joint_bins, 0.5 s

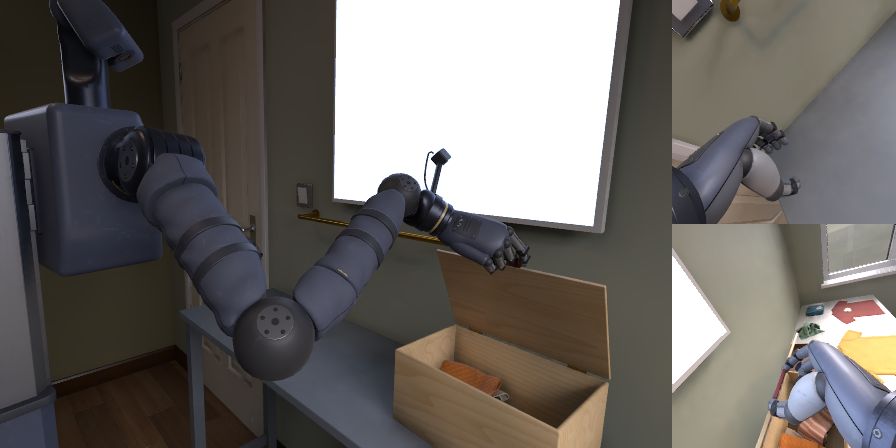R joints -8 52 32 115 11 -82 112, 469 -631 349, 77 -16 -61, -20 -98 0, 29, tips 15 16 124, 15 76 125, 6 45 63, -10 43 56, -22 42 51. L joints 76 57 -100 99 53 -34 38, 581 241 149, 6 -2 -100, -92 39 -6, 52, tips 14 -14 124, 21 -80 126, 4 -80 126, -12 -81 121, -28 -83 109. Torso joints 799. Camera -224 -815 506, 77 62 -15, 63 -77 1

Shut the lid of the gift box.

106 111 147 145 125 130 120 35 128 128 128 128 128 128 128 128 128 128 128 128 128 128 128 128 128 128 128 128 128 128 138 128 128 128 128 128 128 128 128 128 128 128 128 128 128 128 128
